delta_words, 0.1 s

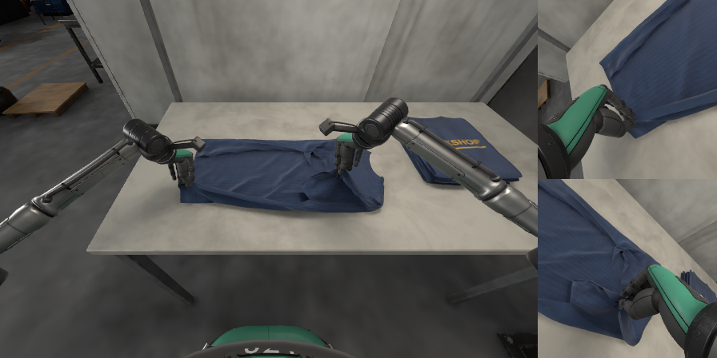R 203 436 419, 0 99 -16, 0 16 99, 0, tips 16 35 124, 21 49 125, 3 44 124, -13 47 122, -28 49 109. L -240 487 412, 0 98 -22, -1 -22 -98, 0, tips 16 -35 125, 22 -49 125, 8 -50 125, -12 -47 122, -28 -49 110. Base. Head 0 45. Camera 550, 0 76 65, 100 0 0

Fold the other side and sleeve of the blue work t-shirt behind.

R down 6 away 27 tipnear 2t504535483i497479489m502493495r500500500l500500500 L left 1 down 3 away 15 tipnear 2 open 1t504459478i496522489m497510494r500500500l500500500 E500500
